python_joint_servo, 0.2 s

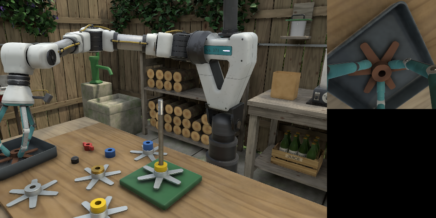R joints 104 49 -105 91 94 -67 6, 718 -276 34, 22 15 -96, 79 56 27, 32, tips 0 -27 198, 19 9 198, -18 9 198. Torso joints 292. Base. Camera 873 512 376, -67 -68 -29, -71 70 -1
arm.servo_j([1.822, 0.855, -1.824, 1.590, 1.639, -1.175, 0.109])
arm.gripper.move(0.032)
arm.move_thumb(0.000, -0.027, 0.198)
arm.move_index(0.019, 0.009, 0.198)
arm.move_middle(-0.018, 0.009, 0.198)
torso.move(0.292)
base.move(0.000, 0.000, 0.000)

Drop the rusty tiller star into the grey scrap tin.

arm.servo_j([1.816, 0.855, -1.826, 1.587, 1.637, -1.170, 0.108])
arm.gripper.move(0.017)
arm.move_thumb(0.000, -0.006, 0.193)
arm.move_index(0.006, -0.008, 0.191)
arm.move_middle(-0.006, -0.010, 0.190)
